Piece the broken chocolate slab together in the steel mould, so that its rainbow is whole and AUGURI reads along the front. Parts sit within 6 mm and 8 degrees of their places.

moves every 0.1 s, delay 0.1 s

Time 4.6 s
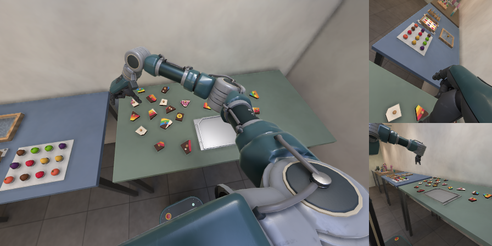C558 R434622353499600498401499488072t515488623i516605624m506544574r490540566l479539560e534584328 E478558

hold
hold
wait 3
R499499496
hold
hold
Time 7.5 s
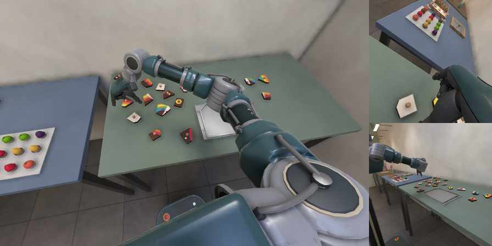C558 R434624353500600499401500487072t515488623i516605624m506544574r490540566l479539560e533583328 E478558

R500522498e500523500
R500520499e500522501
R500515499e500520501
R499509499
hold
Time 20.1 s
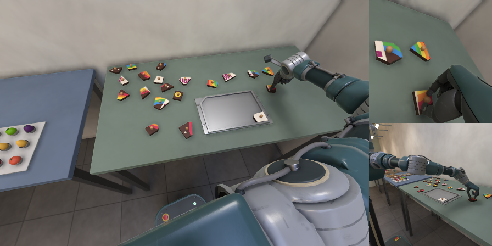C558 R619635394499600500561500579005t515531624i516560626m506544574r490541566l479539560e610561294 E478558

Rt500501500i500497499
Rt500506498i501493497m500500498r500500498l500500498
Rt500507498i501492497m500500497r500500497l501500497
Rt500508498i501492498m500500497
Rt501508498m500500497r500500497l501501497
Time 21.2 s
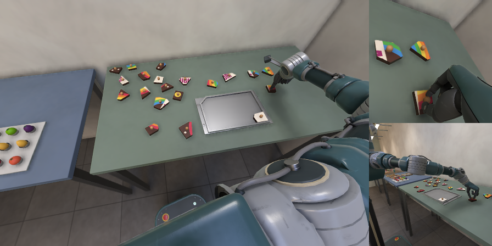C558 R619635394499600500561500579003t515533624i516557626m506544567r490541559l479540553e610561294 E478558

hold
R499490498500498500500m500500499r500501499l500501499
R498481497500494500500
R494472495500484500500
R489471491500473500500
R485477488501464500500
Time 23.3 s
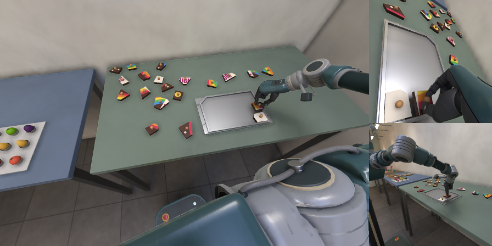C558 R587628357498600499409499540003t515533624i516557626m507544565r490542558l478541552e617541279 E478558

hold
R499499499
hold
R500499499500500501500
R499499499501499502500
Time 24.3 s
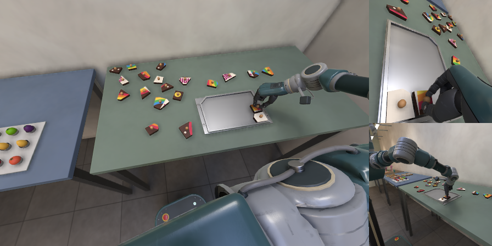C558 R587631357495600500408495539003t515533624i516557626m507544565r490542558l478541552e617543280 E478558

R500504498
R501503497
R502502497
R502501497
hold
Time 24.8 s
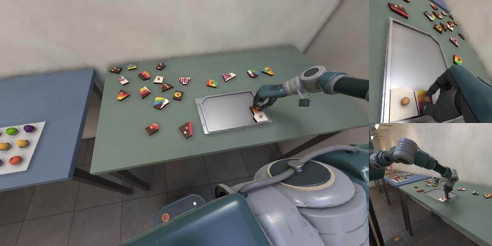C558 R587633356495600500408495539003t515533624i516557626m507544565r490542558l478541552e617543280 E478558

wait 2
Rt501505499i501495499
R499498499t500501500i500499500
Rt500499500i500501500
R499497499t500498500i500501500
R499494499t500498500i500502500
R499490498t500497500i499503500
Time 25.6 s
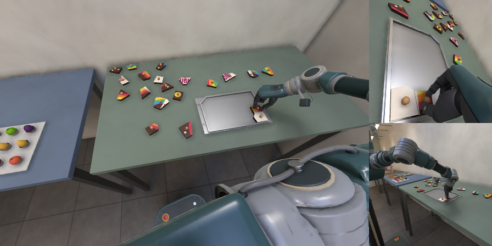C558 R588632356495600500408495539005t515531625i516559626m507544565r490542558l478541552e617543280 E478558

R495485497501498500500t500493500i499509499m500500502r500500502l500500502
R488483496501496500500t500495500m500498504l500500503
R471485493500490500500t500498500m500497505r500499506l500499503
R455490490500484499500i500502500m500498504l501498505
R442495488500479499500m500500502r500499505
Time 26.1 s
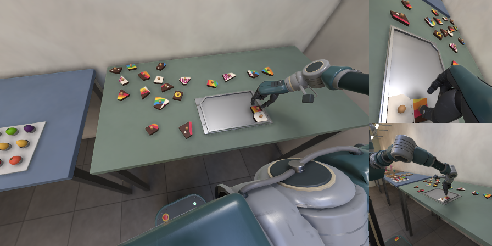C558 R583626355495600500406495533014t515525625i515567625m507542569r490542560l478541555e617541278 E478558

R438497487500478499500m500500502r500499503
R436499487500478500500r500500502l500500502
R437499486500478500500m500500502r500500501
R436499486500477500500
R436499486500477499500m500501501
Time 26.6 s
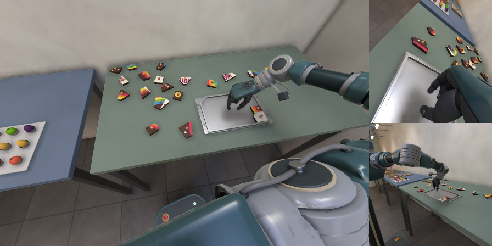C558 R552625348496600499400496496014t515526625i515568626m507541572r490540566l479539559e615550286 E478558

R436500486500477499500m500501501e478531534
R437499486501478500500e472531536
R437499486501478500500m499501501e467529537
R437500485500477500500
R437499486500477500500m500501501
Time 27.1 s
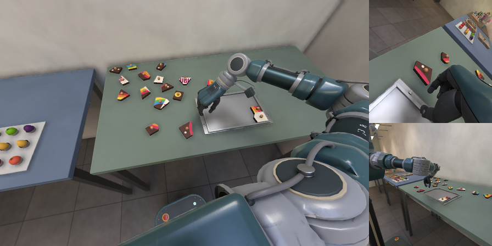C558 R521625341498600498410498457014t515526625i515568626m507543573r490540566l478539560e603566303 E478558

R436499486501477500500m500501501
R436499486501478500500
R437499485501478499500e440515533
R438500485501478499500e437510529
R440501486501479500500e435507524
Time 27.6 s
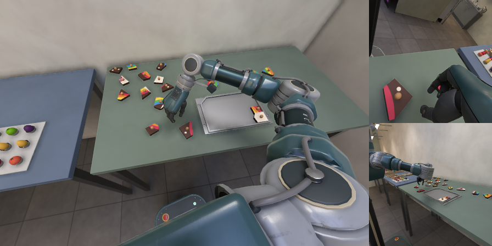C558 R489625334500600498434498425015t515526625i515568626m506544574r490540566l478539560e576578321 E478558

R447505488501481500500
R458508490501485500500
R472511493500490500500
R484511495500494501500
R494508497
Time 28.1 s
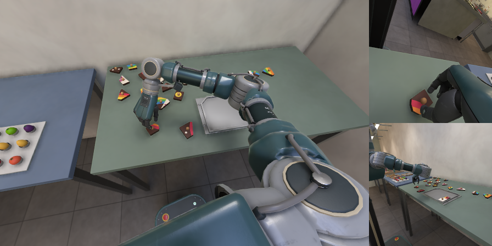C558 R466628329500600499459499409015t515526625i515568626m506544574r490540566l478539560e549582329 E478558

hold
hold
hold
hold
R499504499
R500509499500500499500t500503500i500497500
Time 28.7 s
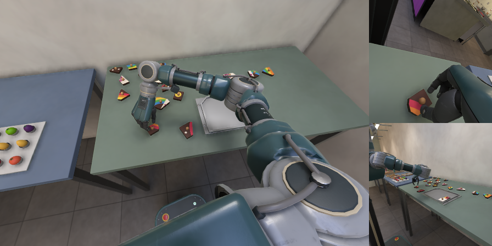C558 R464630328500600499461499408015t515526625i515568626m506544574r490540566l478539560e547583329 E478558

R500512499t500506500i500495500
R500510499i500494500
R499506499t500505500i500494500
R499503499t500505500i501494500
Rt500505500i501494500
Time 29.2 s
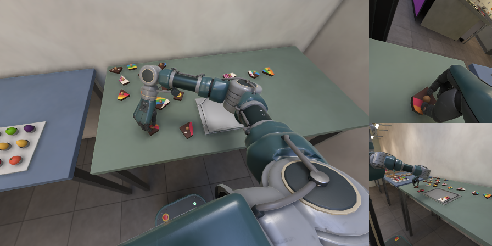C558 R464634328501600499461499408006t515532625i515562626m506544574r490540566l478539560e547585328 E478558

Rt500503500i500498500
Rt500504498i500495498m500500499r500500499l500500499
Rt500507497i501492497m500500497r500500497l501500497
hold
Rt501509498i502492498m500500497r500500497
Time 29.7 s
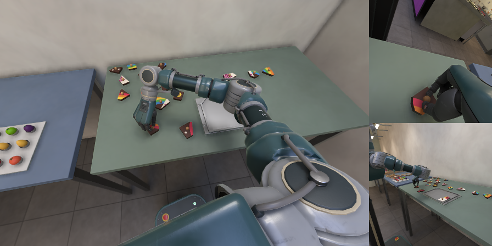C558 R464635329500600499461499408002t515534624i516558625m506544573r490540564l479539558e546585328 E478558

Ri501492498m500500497r500500497l500500498
R501495498m500500497l500500498
R502487499500502500500m500500497r500500497l500500498
R510477502500509500500m500500497r500500497l500501498
R522471506500519500500
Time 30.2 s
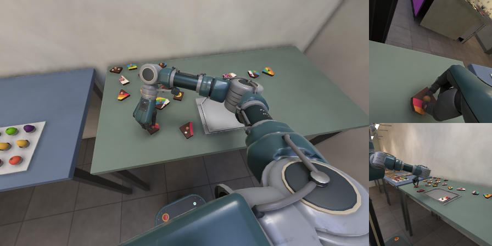C558 R465631329500600499459499409002t515534625i516558626m506544568r490540560l479539555e547584328 E478558

R534474508500528500500m500500497r499501498l500501498e554486493
R540484510500534500500
R543493511500537500500
R543498511500538500500m500500499r500502499l500501499
R543499511500538500500
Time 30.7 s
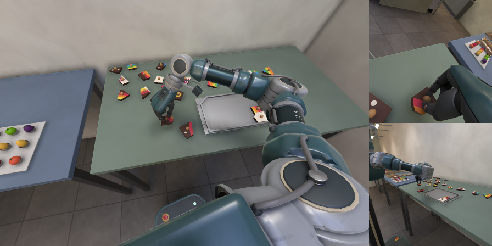C558 R483623334500600499418500443002t515534625i516559626m506544565r490541558l478541552e573578323 E478558

R543500512500538500500
R544500512500538500500
R544500511500538500500
R544499511500538500500
R543499512500538500500
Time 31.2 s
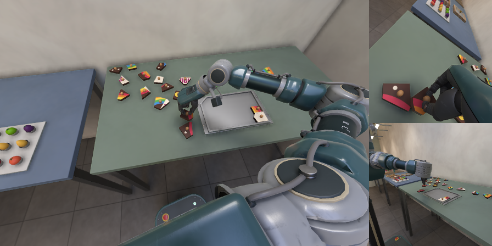C558 R505623341499600499400500506002t515534625i516559626m506544565r490543557l478542552e599569306 E478558

R543500512500538500500
R543500512500538500500
R544500511500539500500
R544499511500539500500
R543499511500539500500
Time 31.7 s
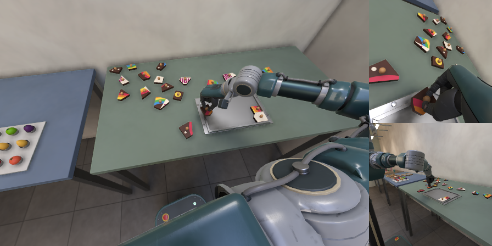C558 R527623348499600499426500567002t515534625i516559626m506544565r490543557l478542552e613555291 E478558

R543499512500538500500
R543500512500538500500
R544500512500539500500
R543500512500539500500
R543499512500539500500
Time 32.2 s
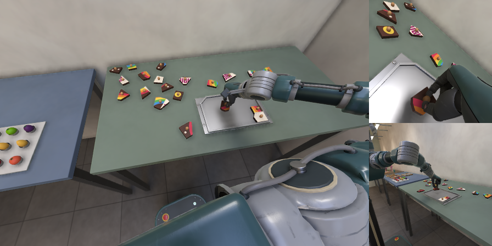C558 R550623355498600500483500599002t515534625i516559626m506544565r490543557l478542552e616546283 E478558

R544499512500539500500
R544499512500539500500
R543499512500538499500
R542499512500537499500
R538503511500534500500
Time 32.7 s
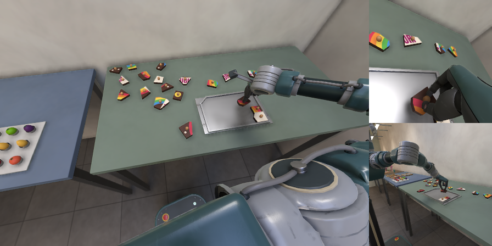C558 R572623362499600500549500587002t515534625i516559626m506544565r490543557l478542552e616546283 E478558

R532508509500529500500
R523513506500521499500
R513515502500512499500
R505512500500505500500
R501506499
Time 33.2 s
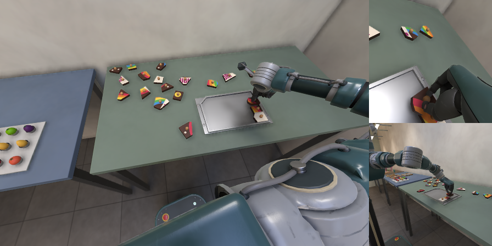C558 R585629366499600501578500563002t515534625i516559626m506544565r490543557l478542552e614551287 E478558

hold
hold
hold
R499499499501501499500
R499499500502501498500
R498500500502501498500
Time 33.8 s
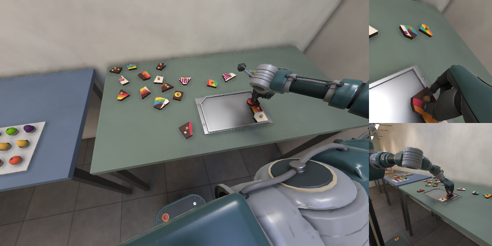C558 R585630366500600501579499562002t515534625i516559626m506544565r490543557l478542552e614552288 E478558

R499502500
R499504499
R500505498
R500505498
R501504498
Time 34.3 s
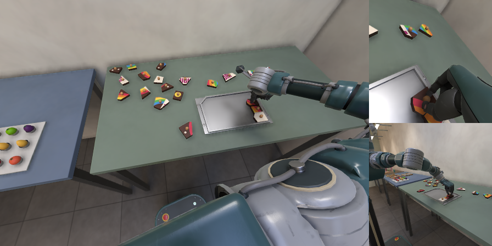C558 R585632366501600503579498561002t515534625i516559626m506544565r490543557l478542552e614553288 E478558

R502503497t502508498
R502501496
R502500496
hold
hold
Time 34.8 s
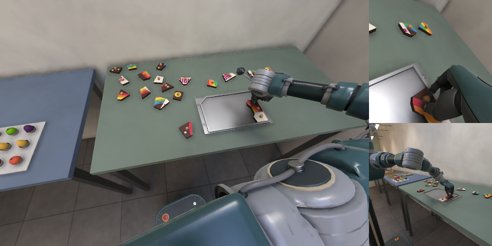C558 R586633365501600503579498561002t516534625i516558626m506544565r490543557l478542552e614553288 E478558

hold
R500500499501500499500
R501500498501499499500
R500500498501498500500
hold
R500500498
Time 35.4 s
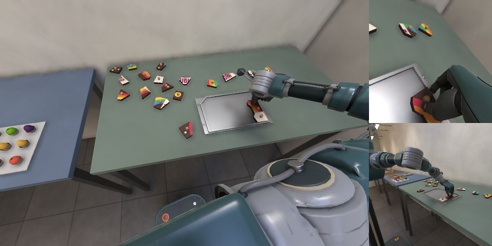C558 R586633365501600504578497562002t516534625i516558626m506544565r490543557l478542552e614552288 E478558

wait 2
Rt500504499i500496499
Rt499500500i500499500
R500499499t500499500i500501500
R500498499t500498500i500502500
R500494499t500498500i500502500
R499489500t500497500i500503500
R497484503501498500500t499493500i499508500m500499503r500500502l500499501
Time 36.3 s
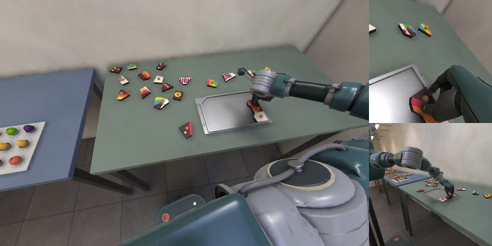C558 R587632365501600504578497563006t516532625i516561626m506544565r490543557l478542552e614551287 E478558

R495483509500494500500t499495499i499507499m500498504r500500504l501498505
R490485523500484500500m500497505r500498506l500499504
R484490537499476500500t500499500m500500506r500499504
R479494547499470500500m500501504l500500502
R477498551499467500500i500499500m500502503r500500502e488518522
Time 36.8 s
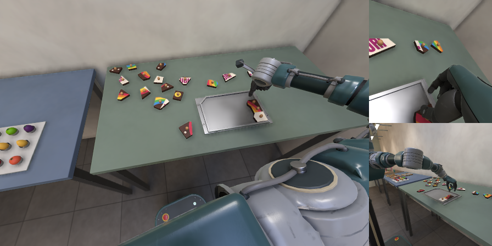C558 R582625377500600503560498580014t515526624i515568625m507542571r490541563l478540556e614552288 E478558

R477499552500466500500i500499500m500501502r500500502
R477498553500466500500l500500502
R478499551499466500500r500499501
R478500550500467500500r500499501
R480504544500471500500r500499501l501500501
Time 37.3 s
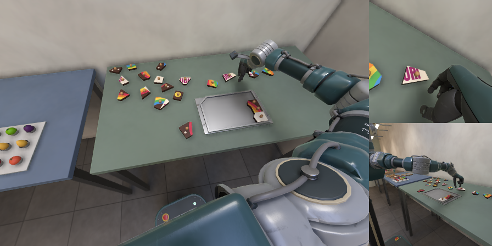C558 R570625403499600500506500600015t515526625i515568625m507543574r490541565l478540559e605562301 E478558

R483508536500477500500
R489511524501484500500l501499501
R494511513501490500500
R497507504
R498502500
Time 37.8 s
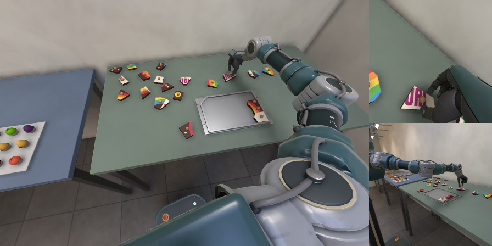C558 R565630417499600499475501597015t515526625i515568625m507543574r490540566l479539560e591570313 E478558

hold
hold
R499503499500500499500
R498507500501500499500t500504500i500498500
R497510500t500506500i500495500
R499509499t500506500
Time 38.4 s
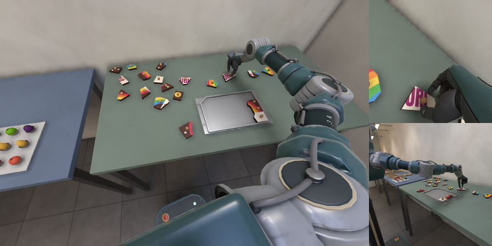C558 R564631417499600499475500597015t515526625i515568625m507543574r490540566l479539560e590571314 E478558

R499506498t500506500i501495500
R499503498t500505500i501495500
Rt500505499i501495500
Rt500504499i500495500
Rt500504499i500497499l500500499
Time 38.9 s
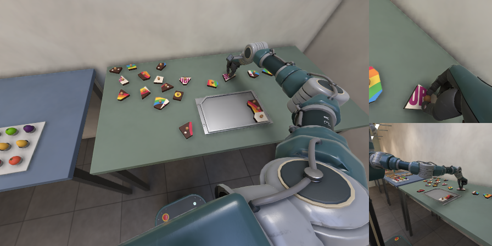C558 R564635417500600500475500597003t515534625i516561626m507543574r490540566l479539560e589573314 E478558

Rt501508497i501493497m500500497r500500497l500500498
Rl501500497
Rt500509498i501493498m500500497r500500497
Rm500500497r500500497l501500497
R500493497m500500497r500500497
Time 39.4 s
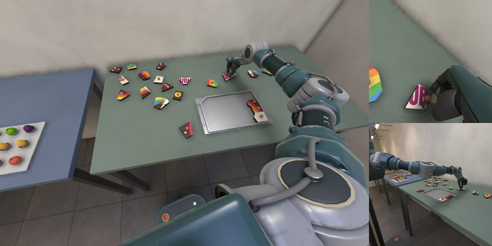C558 R564635417500600500475500597001t515536624i516560625m507544571r490540563l479539557e589573314 E478558

R500484495i501492498m500500497l500500498
R501474484500503500500t501507498m500500497r500501497l500501498e518484489
R502467466500506500500
R505472448500509500500m500500497l500501498
R506484436500510500500
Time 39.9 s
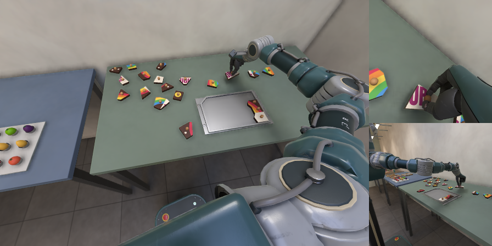C558 R565625409500600500480500598001t515536625i516560626m507544567r490541559l479540554e597567309 E478558

R506496430500511500500m500501498r499501499l500501499
R505500429499512501500
R504500429499512501500
R505500429499512501500
R505500429500512500500
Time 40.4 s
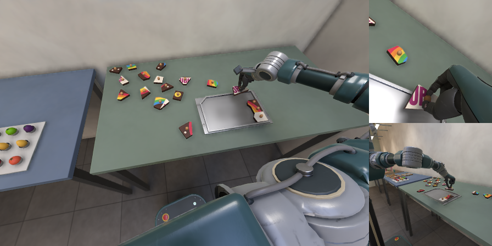C558 R568623375500600501500499600002t515536625i516560626m507545564r490541558l478541552e614551287 E478558

R506501429499512500500e510467461
R505503435499511500500
R504508445499509501500
R503513460499506500500
R502517478499503500500
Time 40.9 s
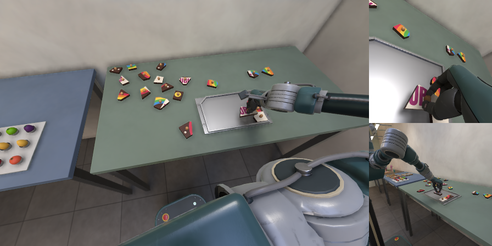C558 R571624346499600501517499599002t515536625i516560626m507545564r490541558l478541552e619535270 E478558

R500515491500501500500
hold
hold
hold
hold
hold
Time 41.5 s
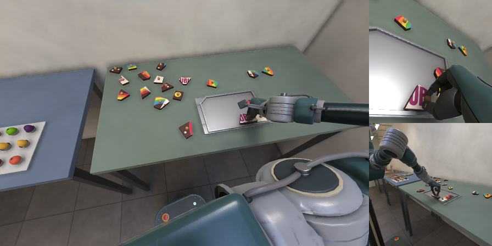C558 R572629340499600501520499598002t515536625i516560626m507545564r490541558l478541552e619535269 E478558

hold
R499500500
hold
hold
R500499500
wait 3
R499499499500501500500
R499499500501501500500
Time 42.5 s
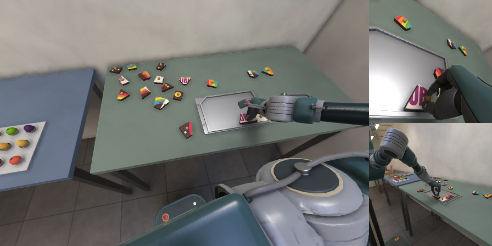C558 R572629341499600501520499598002t515536625i516560626m507545564r490541558l478541552e619535269 E478558

R499501500
R499504500
R499506499
R500506499
R501505498
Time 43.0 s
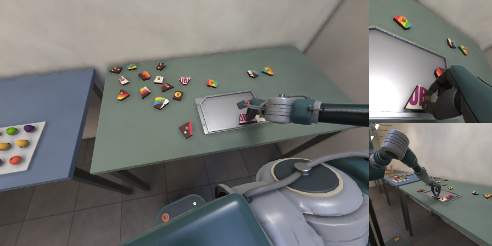C558 R572631341499600502521499598002t515536625i516560626m507545564r490541558l478541552e619536270 E478558

R501504498
R502502498
R502501498500499500500
hold
hold
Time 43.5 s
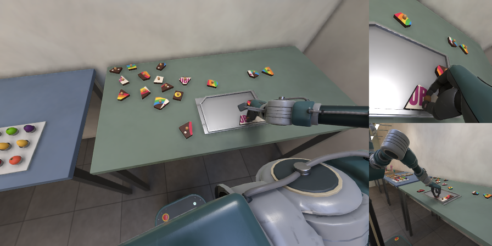C558 R573633340499600501520499598002t515536625i516560626m507545564r490541558l478541552e619536270 E478558

hold
R500499498
R500500498
R500500498501499500500
hold
hold
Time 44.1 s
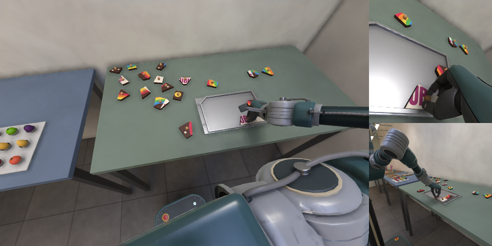C558 R573633340499600502519498598002t515536625i516560626m507545564r490541558l478541552e619536270 E478558

hold
Rt500504499i500496499
R499499499t500501500i500500501
R499498499t500499500i500501500
R500497499t500498500i500501500
R500494499t500497500i500502499
R498490499t500497500i499503500
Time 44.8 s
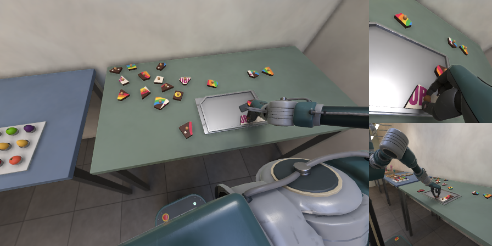C558 R573632340499600502519498598004t515534625i515562626m507545564r490541558l478541552e619535269 E478558

R493486500500499500500t500492499i499507499m500500502r500500502l500499502
R486483503500496500500t500493500i500504500m500497504l501498503
R470486508500491500500t500495500m500498505r500499506l501497503
R453490513500486500500m500500503l501498503
R440496516500482500500m499500502r500499505l500500502
